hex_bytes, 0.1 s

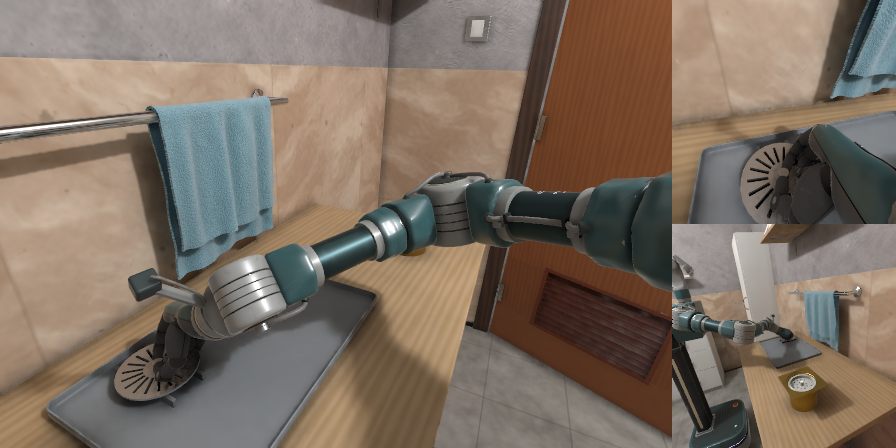R -245 397 385, -46 86 -23, -46 -1 89, 2, tips 18 34 106, 18 58 108, 7 43 68, -10 40 60, -21 40 54. Base. Camera 418, 1 40 92, 100 -2 0

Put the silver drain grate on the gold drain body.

7B883D72C7D87FC84CFFF80A80D7F48007F37F78008007EA8008008007FC80B7EE800800800
